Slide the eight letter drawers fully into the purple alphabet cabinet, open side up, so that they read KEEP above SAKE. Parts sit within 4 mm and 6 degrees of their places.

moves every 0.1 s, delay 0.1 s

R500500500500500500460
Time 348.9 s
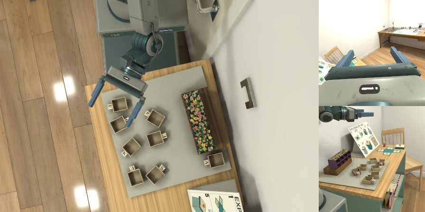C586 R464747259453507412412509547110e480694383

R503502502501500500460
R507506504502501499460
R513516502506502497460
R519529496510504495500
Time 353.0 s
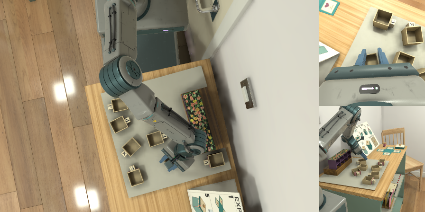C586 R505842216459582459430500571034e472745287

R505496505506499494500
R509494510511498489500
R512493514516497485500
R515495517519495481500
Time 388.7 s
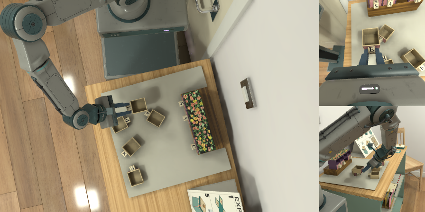C586 R481834267568571517524500403020e410735320

R559490474500498499500e527504468
R553489472e528504470
R546490476500499500500
R535493484
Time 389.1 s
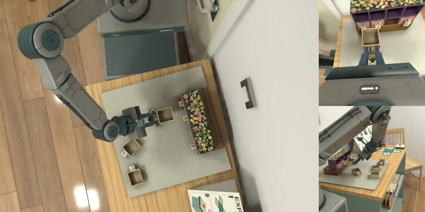C586 R500830258568571519526501404020e422736307

R524496492
R513498497
R505499499
hold
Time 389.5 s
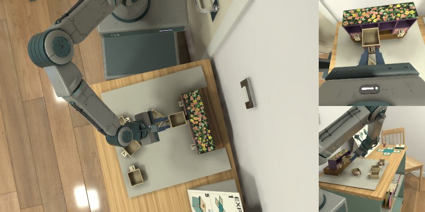C586 R507829256568571519526501404020e426736304

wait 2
R501500501
R503500501
R506499502
R507499502
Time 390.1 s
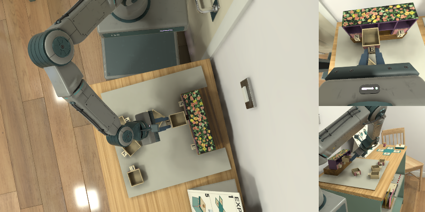C586 R508829256568571519526500404020e426736304

R507500502
R507500502
R506500501
R505500501
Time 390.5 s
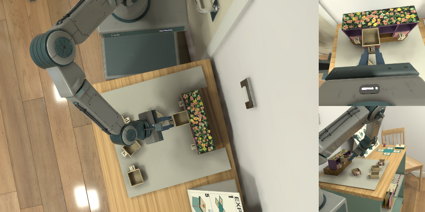C586 R511829257568571519526501404020e428736304

hold
hold
hold
R506500502
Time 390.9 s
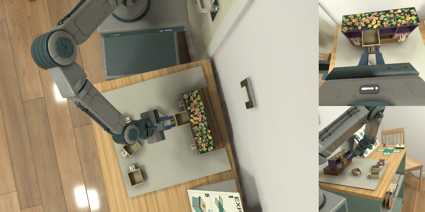C586 R512829257568571519526500404020e428736304

R512500503
R517500505
R519500505499500500500
R518499505
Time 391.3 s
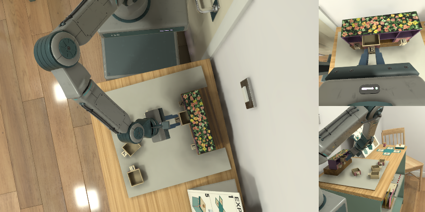C586 R519829260568571519527500404020e431735302

R516499504e504502496
R511500503e502503497
R508500502e503501498
R505500501
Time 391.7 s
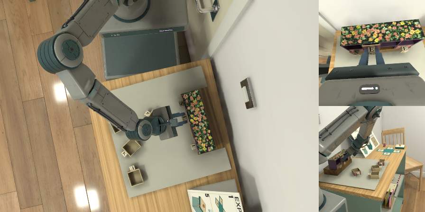C586 R524829261568571518526500404020e433736301

R503500501500500500514
hold
hold
hold
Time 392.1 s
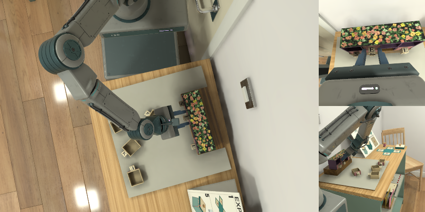C586 R524829261568571518526500404034e433735301

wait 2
R493496499
R484491497500501499500
R470486495500505499500
R458485496500510499500
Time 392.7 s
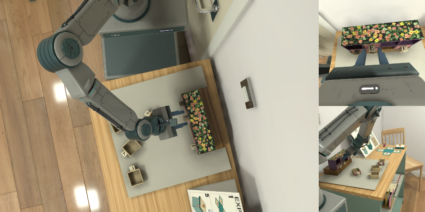C586 R517826260569570516524500403034e430733305

R452491500500518498500
R452500506501525497500
R455509511500529496500e457499543
R458515515499529496500e455507543
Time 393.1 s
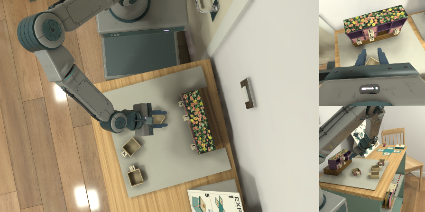C586 R498825261573568493491500400034e415729321

R461519519499528497500e455515543
R465521520500526497500
R476523516500521498500
R487525510499515499500
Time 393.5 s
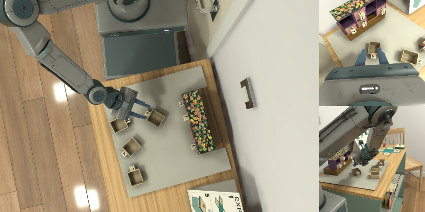C586 R484832268569565468458500409034e397738336

R498522503500508500500
R503516500500503500500
R503509498
hold
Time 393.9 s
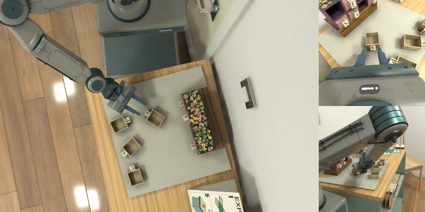C586 R483841269566564461449500414034e392747335

R500500500
hold
R501501500
R502506496
R504512493500501500497
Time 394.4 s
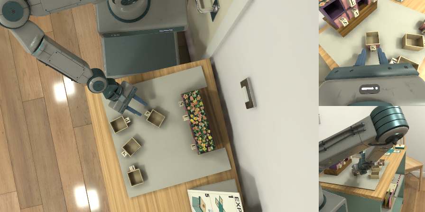C586 R483841269566564461449500414034e392748334

R507516492500501500496
R508517494
R507513496500500500497
R505508497
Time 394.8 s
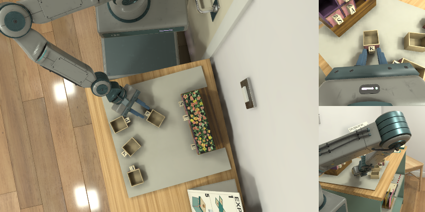C586 R486848266566564460448500414027e391755328

R502503498500500500497
hold
R500500500500500500497
hold
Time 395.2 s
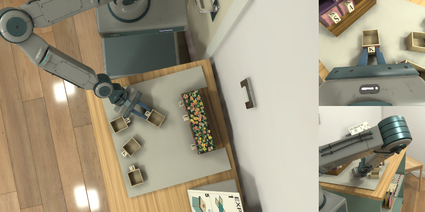C586 R487849265566564460448500414021e391756328

R500500500500500500497
hold
hold
R500500500500500500496
R500500500500500500509
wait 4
R500493501500499500500
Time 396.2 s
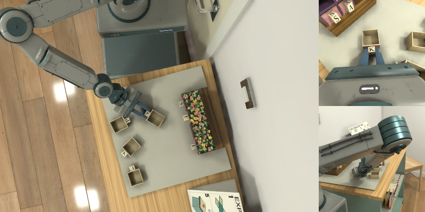C586 R487849265566564460448500414020e391756328

R501484501500497500500
R504476504500489501500
R507472506500480501500
R511472507501473501500
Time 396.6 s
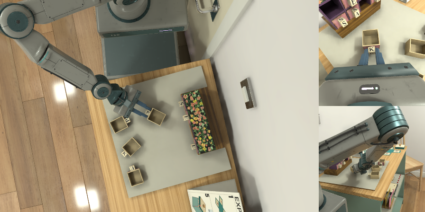C586 R489839267571565474466499406020e398744328

R515475507501470500500
R518479505501469499500
R519482502500469499500e523496475
R520487500500473499500e520503473
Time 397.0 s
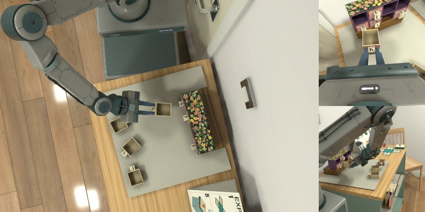C586 R495831269576565504505500400020e410735320

R520492500500478500500e518505475
R517496502500487500500
R514498502500494500500
R508499502
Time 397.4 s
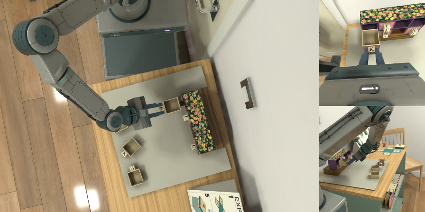C586 R503829270574565520527500404020e416736312

hold
hold
hold
R502500501
R503500501500501499500
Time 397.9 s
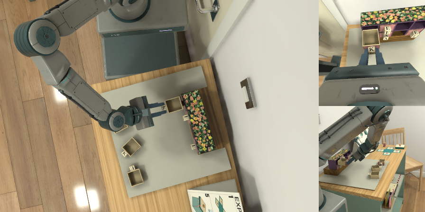C586 R503829270574565520527500404020e416736312

R505500501
R506500502
R507499502
R507499502
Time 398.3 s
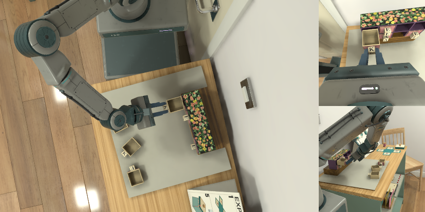C586 R506829270574564520526500403020e417737311

R506500501
R505500501
hold
hold
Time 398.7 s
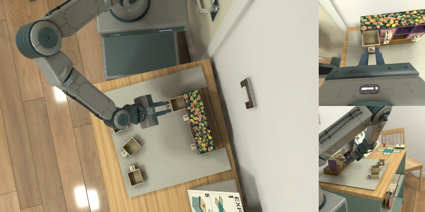C586 R508829271574564520526500403020e418736311

hold
R505500502
R512500503
R518500504
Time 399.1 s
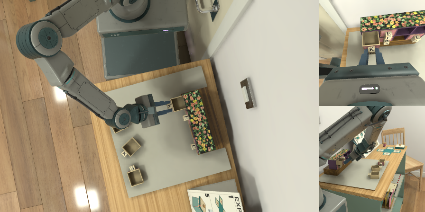C586 R511829272574564520526500403020e419736310

R519500505
R517500505
R515500504
R512500503
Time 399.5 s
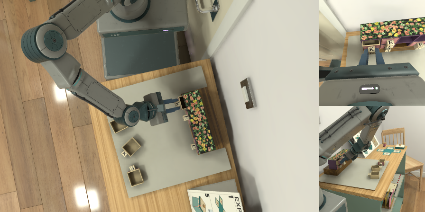C586 R518829274574564520526500403020e422736308

R508500502
R505500502
R503500501500500500514
hold
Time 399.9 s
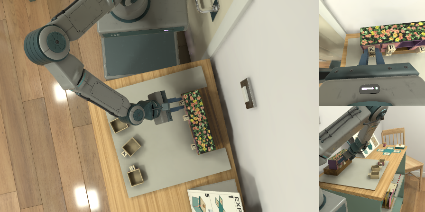C586 R520829274574564520526500403034e423736307

hold
hold
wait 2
R493496499500499500500
R487492497500496500500
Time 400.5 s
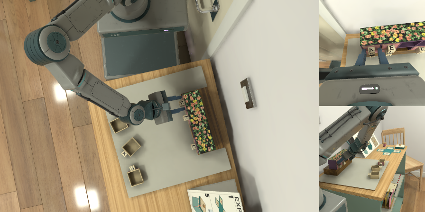C586 R519828274574564520526500404034e423735307

R480488495500488500500e498501501
R476488494501479500500e502506494
R476490494501472500500e508512485
R480492495500468500500e514516478
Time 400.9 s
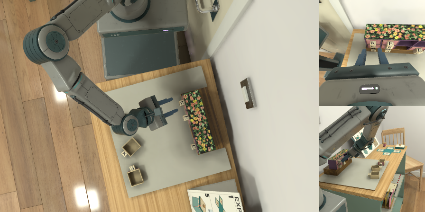C586 R510823272567564539551500414034e424737306

R485495496500466500500e519519474
R487497497501465500500e524520473
R488499498501465500500e527520473
R489499498500465500500e529519475
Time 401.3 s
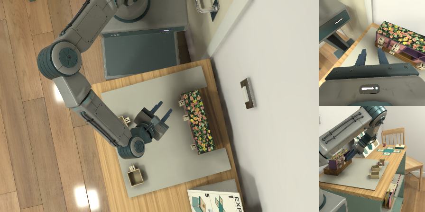C586 R504822270541563566585500448034e433745295

R489500498500466501500e530517478
R489501498500466501500
R486502497500465500500
R483503496500465500500
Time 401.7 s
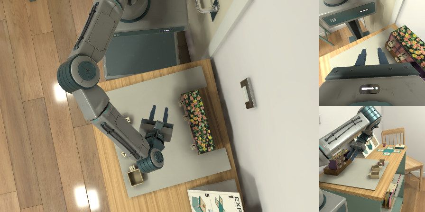C586 R498822269500564577600499500034e444751288

R478504495500466501500
R475506494499466501500e523496496
R474509494499466500500e528486500
R476510494499466500500e530480504
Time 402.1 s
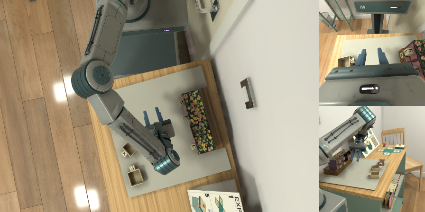C586 R488826266465565568589500546034e454749286

R479510494500466500500e529480505
R483510494500466500500e524482506
R486511495500466500500
R488511496500465500500
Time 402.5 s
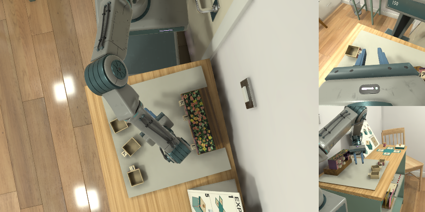C586 R481830264440565547562500579034e464743288

R489510497500465500500
R491510497500466500500
R492510497500466500500e500488507
R492510497500466500500e497488508
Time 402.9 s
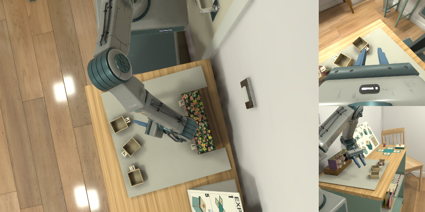C586 R477834263425565512516500599034e465738291

R491510497500467500500e495488509
R492511498500468500500e495489508
R493510498500472500500e494490507
R494509498500477500500e494493505
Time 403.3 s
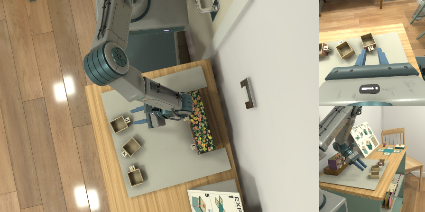C586 R474838262427564478471500596034e463733294

R496507498500484500500
R497506499500490500500
R498503499500495500500
R499501500
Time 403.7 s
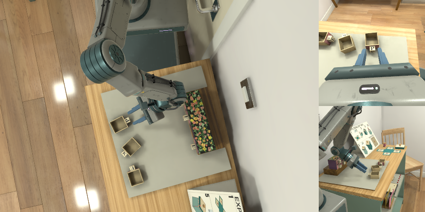C586 R472841261432564465455500589034e462732295

hold
hold
R497508499
R494516499500501500497
R491519497
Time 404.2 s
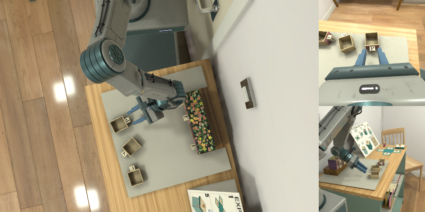C586 R471844261431564466455500589031e462734293

R491517496500500500497
R492512497
R495508498500500500497
R498504499
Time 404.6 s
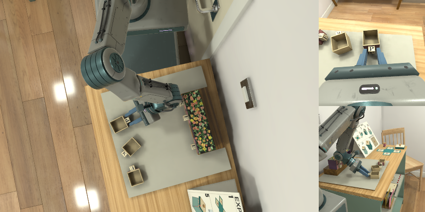C586 R468849259431564466455500589025e461738291

R499501500499500500497
hold
R500499500500500500497
hold
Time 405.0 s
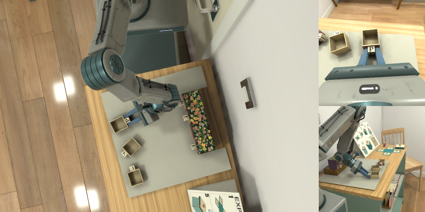C586 R468850259431564465455500589020e461738291

hold
R500494499500502499500
R501487498500506499500e496494504
R502482497500515499500e497495503
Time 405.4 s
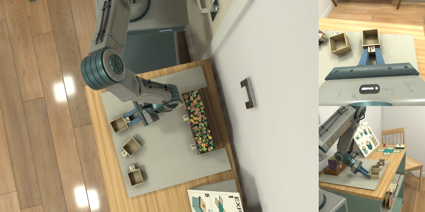C586 R468848259431565467457500590020e460737292

R502482495501523498500e499500501
R505483493501529497500e501504498
R505485493500533497500e501509495
R507487492500534497500e501513492
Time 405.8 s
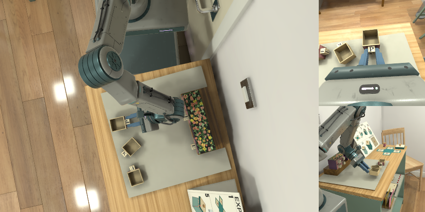C586 R470841257426567493491500600020e460738291

R507489491500533497500e500515491
R507489491499533497500e500515491
R507490490498534497500e499516491
R509491490498534497500e499517491
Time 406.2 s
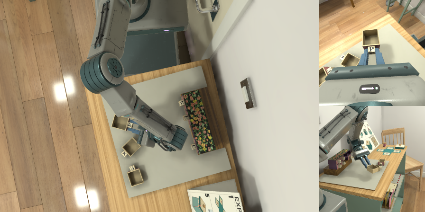C586 R473836253435571527539500592020e460744288

R510492489498533497500e498517492
R512492488497533497500e498516493
R514492487496533498500e499515493
R517492485496533498500e499514494
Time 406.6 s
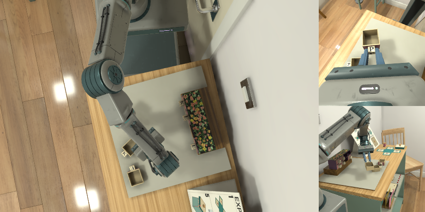C586 R478832248461575554581500558020e459751285

R519493484496532498500e500514494
R521494483496532498500e500514494
R523495482497532499500
R524496482498533500500
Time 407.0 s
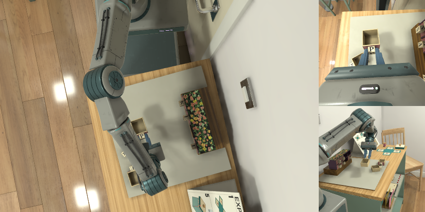C586 R487829241491579561599500515020e459757282

R525497483499533500500
R524498484500533500500
R523498486501533499500
R520499488502533498500
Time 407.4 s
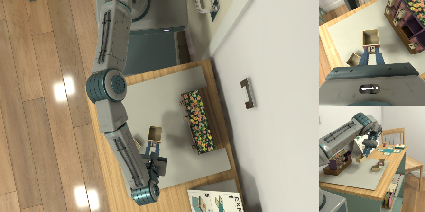C586 R498828234520578559594500467020e459761281

R518500490504533497500
R517501491505533496500e477497505
R517501493505533495500e471492508
R516501495504533495500e469486512
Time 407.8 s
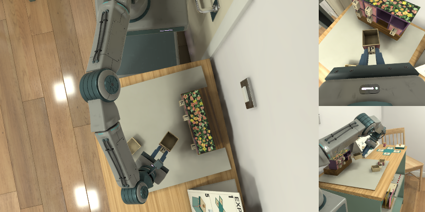C586 R504828230546574549573500432020e451759283

R515501496503532494500
R515501498503528494500
R514500499502523494500
R513501501501515496500
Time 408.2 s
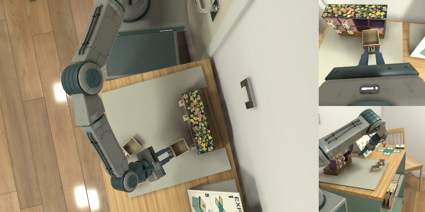C586 R511828229569567528537501407020e440753288

R510501502500509497500
R506500502
R502500501
hold
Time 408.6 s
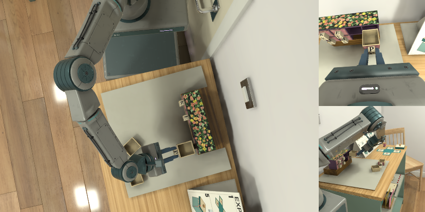C586 R514829229574564520526500404020e439751289

hold
R501500501
R503500502500501500500
R506500502
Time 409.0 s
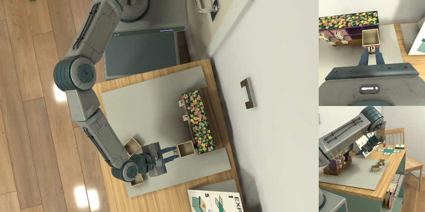C586 R515829230574564520526500403020e439751289

R507499502
R508499502
R508500502
R506500502
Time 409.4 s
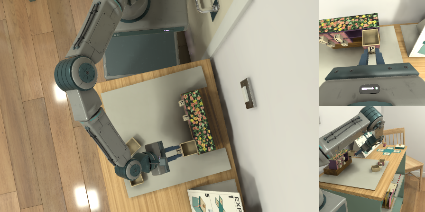C586 R518829230574564520526500403020e440751289

R505500501
hold
hold
hold
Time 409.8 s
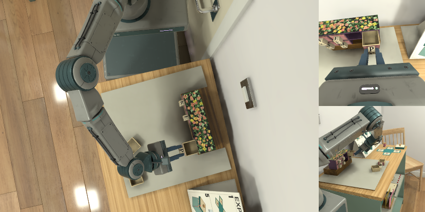C586 R519829231574564520526500403020e441750289

R506500502
R512500504
R517500505
R518500505
R518500505
